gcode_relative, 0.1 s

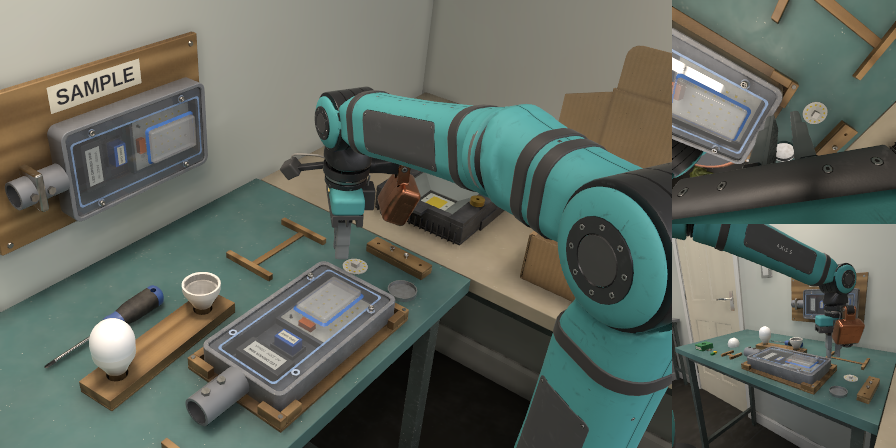R 547 -37 77, 0 0 -100, 91 -41 0, 18. Camera -263 468 751, 71 -43 -55, -49 -87 5

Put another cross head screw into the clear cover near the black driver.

G91 G1 X2.3 Y-12.8 Z0.2 A0.0 B-0.1 C10.5 S17.7
